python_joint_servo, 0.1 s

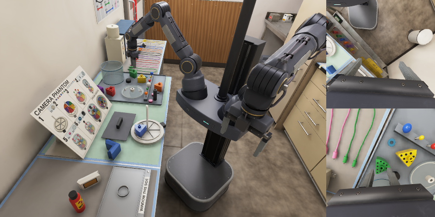R joints 67 24 -13 84 2 53 -66, 163 -673 100, 0 0 -100, 23 97 0, 38. L joints -17 5 -23 94 -18 80 -3, 397 322 308, 0 0 -100, 0 100 0, 110. Torso joints 576. Base. Camera 854 459 758, -52 -58 -63, -76 64 4
right.servo_j([1.168, 0.425, -0.233, 1.460, 0.031, 0.921, -1.151])
right.gripper.move(0.038)
left.servo_j([-0.303, 0.090, -0.405, 1.638, -0.318, 1.395, -0.048])
left.gripper.move(0.110)
torso.move(0.576)
base.move(0.000, 0.000, 0.000)

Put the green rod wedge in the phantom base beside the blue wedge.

right.servo_j([1.168, 0.429, -0.232, 1.458, 0.031, 0.920, -1.153])
